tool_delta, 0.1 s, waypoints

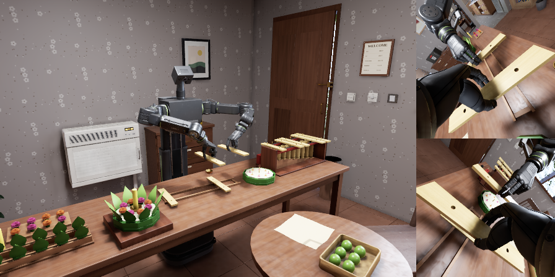R -1 502 1487, 0 100 0, 84 0 54, 35, tips 13 15 104, 20 63 106, 5 63 105, -9 34 48, -18 34 43. L 144 481 1581, 0 100 -1, 84 1 55, 35, tips 13 -16 104, 20 -63 105, 5 -63 105, -9 -35 48, -18 -35 43. Base. Camera 1488, 0 25 97, 100 1 0

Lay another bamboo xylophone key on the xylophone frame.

R499526480499499506486t501516497i499492499m500492498r500500500l500500500 L499508492500501499486t501486497i499508499m500508498r500500500l500500500 B500500500
